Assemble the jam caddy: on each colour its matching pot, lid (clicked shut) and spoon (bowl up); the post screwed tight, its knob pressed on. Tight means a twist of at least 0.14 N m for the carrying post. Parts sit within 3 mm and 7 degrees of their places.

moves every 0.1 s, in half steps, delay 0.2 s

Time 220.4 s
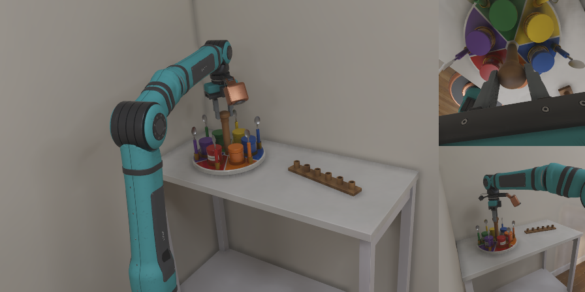C524 R490662669500600499592501540039

R498494499
R498492499
hold
hold
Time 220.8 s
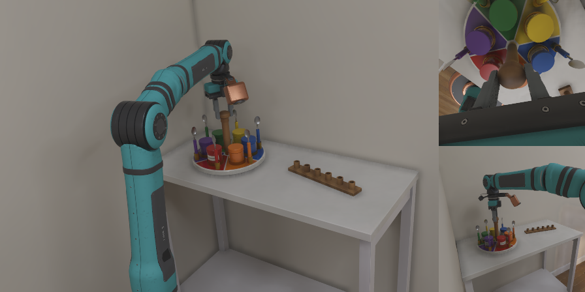C524 R490662669500600498592501540039

R498492499502500501517
hold
hold
hold
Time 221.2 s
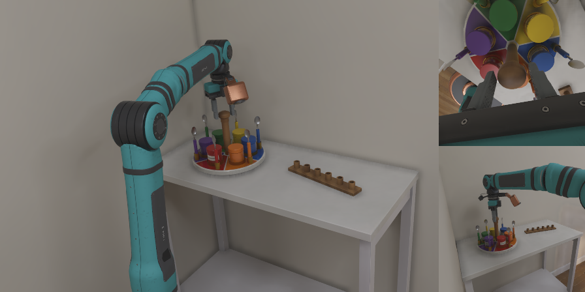C524 R490661669499600499592501540056

R499490497
R499480497
R497462497
R494440499
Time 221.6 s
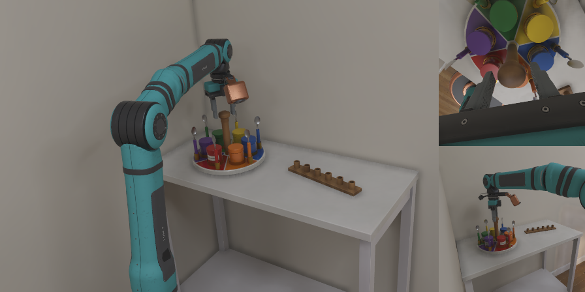C524 R490660669499600499592501540056

R481424505
R460418515
R439422526501500498500
R427428532
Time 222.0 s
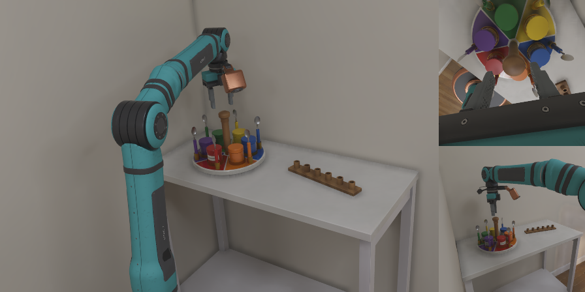C524 R487648670499600499592501540056

R425442533503500499514
R433456530
R447474521
R467490512
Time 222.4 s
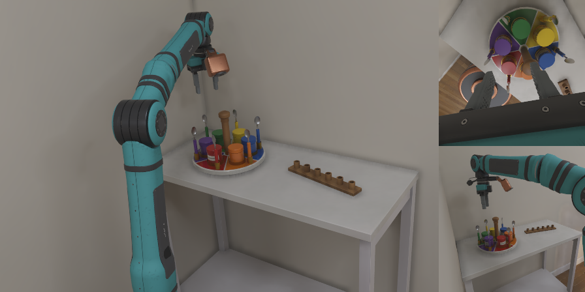C524 R476638676501600500592500540067

R481502505
hold
hold
hold
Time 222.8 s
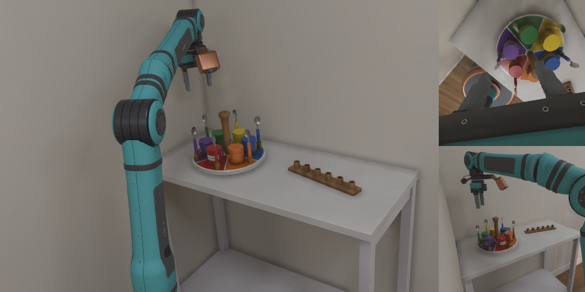C524 R470636678500600500592500540070

hold
hold
hold
hold
